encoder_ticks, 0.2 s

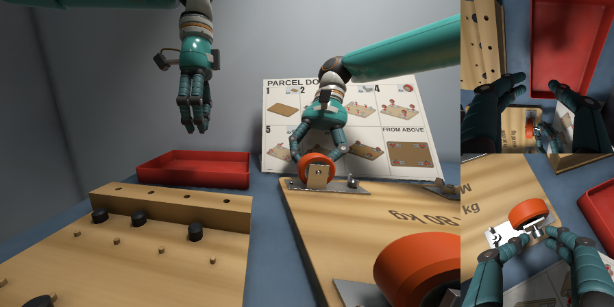R joints 104 49 -75 65 122 -96 -27, 527 -121 56, -45 29 -84, 43 90 9, 24, tips 0 -21 145, 12 20 147, -12 20 146. L joints 113 57 -69 99 -81 96 67, 505 115 138, 1 0 -100, 100 -1 1, 36, tips 0 27 146, 12 -26 147, -12 -25 146. Torso joints 402. Base. Camera 191 12 159, 96 12 -25, 13 -99 0
3227,2606,1199,2791,3431,955,1744,24,0,-21,145,12,20,147,-12,20,146,3332,2695,1265,3175,1124,3143,2816,36,0,27,146,12,-26,147,-12,-25,146,402,0,0,2048

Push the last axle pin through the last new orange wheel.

3235,2578,1198,2738,3426,940,1725,24,0,-21,145,12,20,147,-12,19,146,3331,2695,1265,3175,1124,3142,2815,35,0,27,146,12,-26,147,-12,-26,146,402,0,0,2048
